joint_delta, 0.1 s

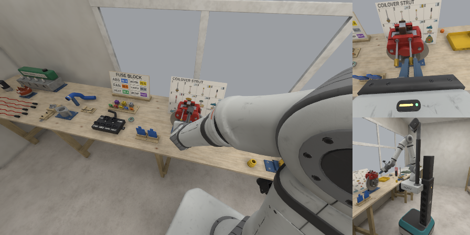R joints -63 9 139 -106 37 -39, 381 348 269, 77 24 -59, 30 -95 0, 11. Torso joints 515. Base. Head 31 48. Camera -8 191 765, 58 34 -74, 51 -86 0

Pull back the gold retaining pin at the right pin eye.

R500500501497499502489 B500500500
